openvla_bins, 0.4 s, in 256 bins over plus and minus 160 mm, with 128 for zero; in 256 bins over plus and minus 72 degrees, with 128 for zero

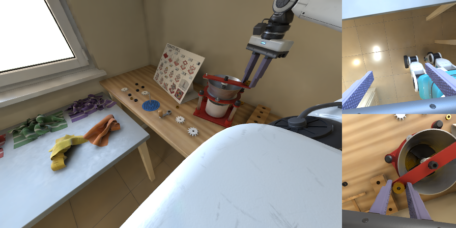R 344 -140 506, 0 73 68, -28 -65 70, 35. L -323 217 2, 0 73 68, 70 -49 52, 128. Base. Head -46 43. Camera 468, 0 -73 -68

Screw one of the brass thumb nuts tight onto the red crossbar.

128 128 128 129 92 95 43 128 128 128 128 128 128 255 128 128 128 128 128
